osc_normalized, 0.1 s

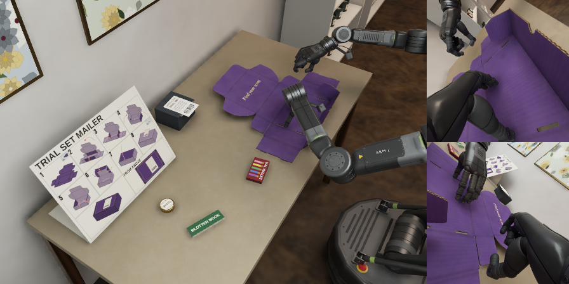R 630 -155 61, 34 23 -91, 41 84 36, 28, tips 16 17 106, 16 77 108, 6 44 74, -10 40 66, -22 39 60. L 563 57 15, 17 0 -99, -17 98 -3, 96, tips 15 12 122, 21 -101 125, 4 -106 125, -13 -107 122, -28 -104 102. Base. Camera 170 1196 1089, 38 -57 -73, -83 -55 0

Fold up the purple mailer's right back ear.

[0.074, -0.017, -0.040, -0.013, -0.109, 0.121, 0.42, 0.000, 0.000, 0.000, 0.000, 0.000, 0.000, 0.000, 0.000, 0.000, 0.000, 0.000, 0.000, 0.000, 0.000, 0.000, 0.000, 0.000, 0.000, 0.000, 0.000, 0.000, -0.79, 0.000, 0.000, 0.000, 0.000, 0.000, 0.000, 0.000, 0.000, 0.000, 0.000, 0.000, 0.000, 0.000, 0.000, 0.000, 0.000, 0.000, 0.000]
